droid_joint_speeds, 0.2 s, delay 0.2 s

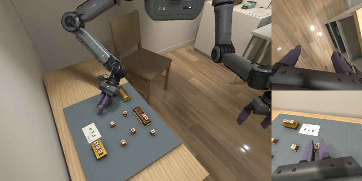R joints 37 65 -95 114 45 -73 -103, 447 -402 88, 65 -47 -60, -57 -82 3, 18. L joints 29 2 2 79 25 -106 146, 593 288 134, 8 -10 -99, -13 -99 9, 94. Torso joints 615. Base. Camera 972 -207 710, -71 -1 -70, 0 100 -2

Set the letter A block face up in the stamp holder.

[0.09, 0.33, -0.04, 0.06, -0.67, 1.19, -0.27, 1.00, 0.00, 0.00, 0.00, 0.00, 0.00, 0.00, 0.00, 0.00, 0.000, 0.000, 0.000, 0.00]
